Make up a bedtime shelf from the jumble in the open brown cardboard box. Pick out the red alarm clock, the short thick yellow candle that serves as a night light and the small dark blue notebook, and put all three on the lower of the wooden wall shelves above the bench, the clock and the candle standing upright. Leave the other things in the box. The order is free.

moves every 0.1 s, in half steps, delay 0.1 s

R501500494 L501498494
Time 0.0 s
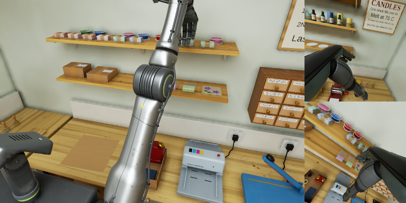C529 R533544456500600500528500596114t518487647i525624648m505625649r485625645l467623622e507557385 L284595474477565573597525508114t518513647i525376648m505376649r485375645l467377622e266590377

R498488489504496499500e506506505
R490472482510490500500e511504502
R490462482518482505500e521506498 L501498497
R494464487523474509500e532510498
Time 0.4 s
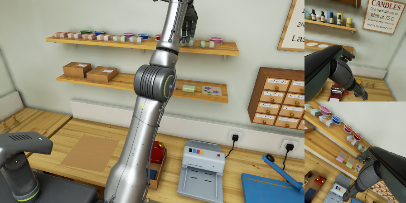C529 R532542455500600503525497597114t518487647i525624648m505625649r485625645l467623622e508557385 L284595474477565572597524508114t518513647i525376648m505376649r485375645l467377622e266590377

R503478501526468514500e547520502
R511494512525464519500e556530508
R518508519525462522500
R517512522523462523500
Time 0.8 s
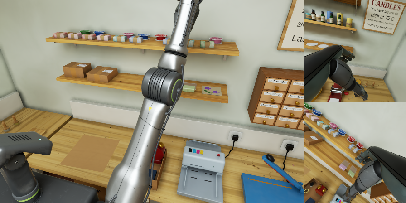C529 R532538456491598516508485599114t518487647i525624648m505625649r485625645l467623622e514559385 L284595473478565573597524508114t518513647i525376648m505376649r485375645l467377622e266589377

R518516519522462521500
R513518515522462521500
R512522511523462520500
R510528508523460520500
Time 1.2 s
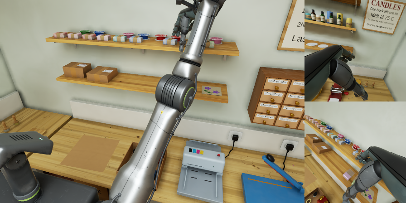C529 R533540460476594524489473596114t518487647i525624648m505625649r485625645l467623622e524567388 L284595474478565572597524508114t518513647i525376648m505376649r485375645l467377622e266590377

R509540506522460519500
R505550504520458518500
R500568500517460515500
R497586499515460514500
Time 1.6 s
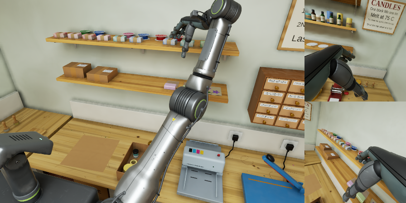C529 R534546462462588529471459587114t518487647i525624648m505625649r485625645l467623622e537580393 L285595474478565572597524508114t518513647i525376648m505376649r485375645l467377622e266590377

R496606498509466513500
R496624501503472515500
R498636504496480515500
R497642507490486517500
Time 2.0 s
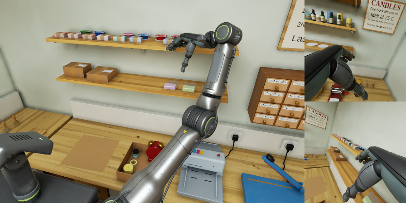C529 R532563463452584526459452578114t518487647i525624648m505625649r485625645l467623622e550602398 L284595474478565572597524508114t518513647i525376648m505376649r485375645l467377622e266590377

R498642508486494515500
R498644508484500516500
R497644509483504514500
R498644511481508515500
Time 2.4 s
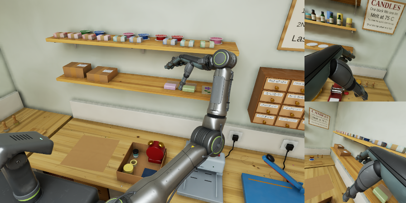C529 R532586464445581519460455580114t518487647i525624648m505625649r485625645l467623622e561626398 L285595474478565572597524508114t518513647i525376648m505376649r485375645l467377622e266590377

R498642511480512513500 L499498496
R497642509482514512500
R494642509482516512500
R493640507483518511500
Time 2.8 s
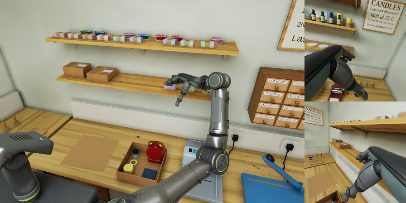C529 R531610466440579514469461587114t518487647i525624648m505625649r485625645l467623622e568646393 L285595474478565572597524508114t518513647i525376648m505376649r485375645l467377622e266590377

R491640508485520513500
R488640508486522512500
R487640509487522513500
R487640509489522512500
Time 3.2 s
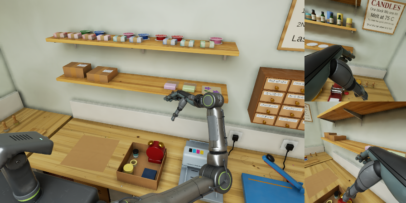C529 R529633468436576515482467593114t518487647i525624648m505625649r485625645l467623622e571665385 L285595474478565572597524508114t518513647i525376648m505376649r485375645l467377622e266590377

R487640509490524514500
R487640509491524516500
R487638509492526517500
R488636508495526518500
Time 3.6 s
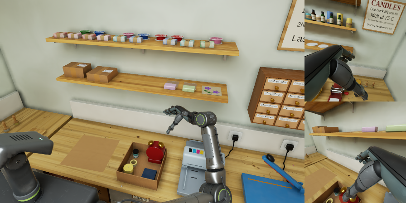C529 R527653470433572518495471596114t518487647i525624648m505625649r485625645l467623622e572683376 L285595474478565572597525508114t518513647i525376648m505376649r485375645l467377622e266590377

R490630507497526517500
R490618507500526514500
R491602504502524513500
R492580503504520509500
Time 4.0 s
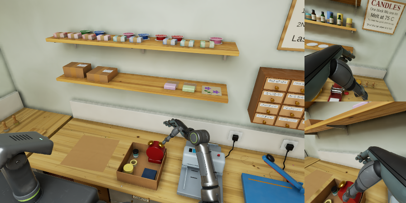C529 R525676473430565528514474596114t518487647i525624648m505625649r485625645l467623622e568700367 L285595474477565572597525508114t518513647i525376648m505376649r485375645l467377622e266589377

R494558499504514507500
R497532499
hold
hold
